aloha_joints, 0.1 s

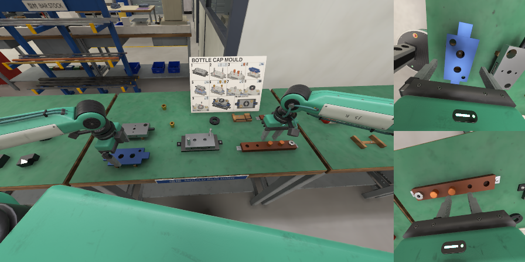R joints 100 51 -107 112 -89 79 -132, 538 -242 80, 1 -1 -100, -23 97 -1, 41. L joints 94 87 -103 138 83 -84 -26, 361 374 69, 0 0 -100, 98 22 0, 107. Torso joints 611. Camera 130 14 548, 63 11 -77, 17 -98 0
[1.648, 1.518, -1.802, 2.405, 1.456, -1.459, -0.458, 0.97, 1.741, 0.881, -1.869, 1.958, -1.552, 1.378, -2.310, 0.37, 0.611]

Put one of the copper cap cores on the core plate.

[1.648, 1.518, -1.802, 2.404, 1.456, -1.459, -0.459, 0.97, 1.723, 0.919, -1.880, 1.952, -1.576, 1.369, -2.347, 0.37, 0.611]
